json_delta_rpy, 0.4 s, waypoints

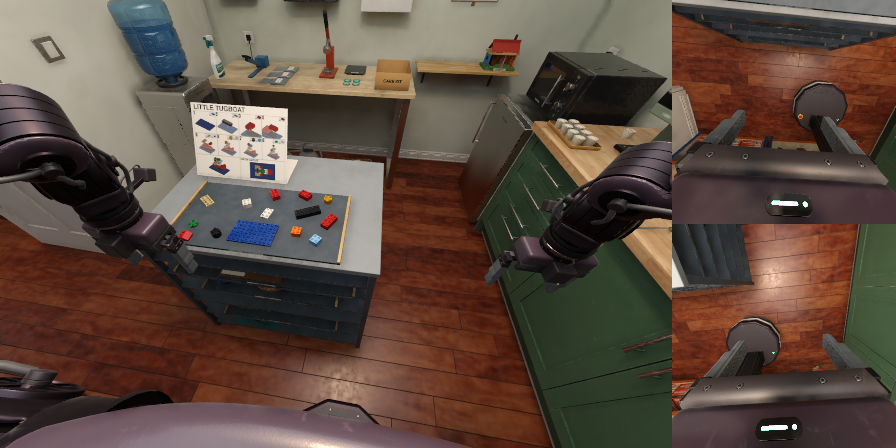R 436 -336 207, 0 0 -100, 0 -100 0, 110. L 331 386 272, 0 0 -100, 0 -100 0, 110. Base. Camera 127 10 670, 66 11 -74, 16 -99 0

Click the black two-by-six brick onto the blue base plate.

{"right": {"position": {"x": 3.4, "y": 1.4, "z": -1.1}, "rotation": {"roll": -0.1, "pitch": 0.1, "yaw": 0.0}}, "left": {"position": {"x": 3.3, "y": 1.5, "z": -2.2}, "rotation": {"roll": -0.1, "pitch": 0.1, "yaw": 0.0}}, "base": {"forward": 58.8, "left": 28.7, "turn_left": -0.9}}
